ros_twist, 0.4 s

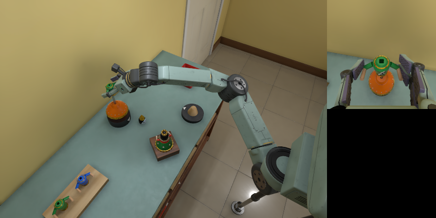R 952 25 236, 78 14 -61, 18 -98 0, 80. Base. Camera 444 407 865, 31 -52 -80, -85 -52 0

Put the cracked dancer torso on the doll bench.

twist: {linear: {x: 0.000, y: -0.001, z: 0.019}, angular: {x: 0.00, y: 0.00, z: 0.00}}
gripper: {position: 0.071}
cmd_vel: {linear: {x: 0.000, y: 0.000}, angular: {z: 0.000}}
